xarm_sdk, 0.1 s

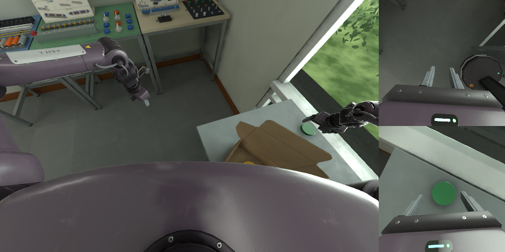R 430 -688 61, 29 -24 -93, -64 -77 0, 94. L 526 235 152, 14 1 -99, -61 -79 -9, 36. Base. Head 0 63. Camera 118 -2 680, 45 0 -89, 0 -100 0
right.set_servo_cartesian([430.1, -687.9, 61.4, -179.8, -21.8, -40.0])
right.set_gripper_position(730)
left.set_servo_cartesian([526.1, 235.0, 151.8, -174.8, -5.9, -38.2])
left.set_gripper_position(276)
base.move(0.0, 0.0, 0.0)
head.move(0.0, 63.1)

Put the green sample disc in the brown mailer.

right.set_servo_cartesian([429.3, -695.1, 56.6, -179.9, -22.0, -40.0])
left.set_servo_cartesian([526.0, 235.0, 151.8, -174.8, -6.0, -38.2])
base.move(-0.1, 0.0, 0.0)
head.move(0.1, 63.0)
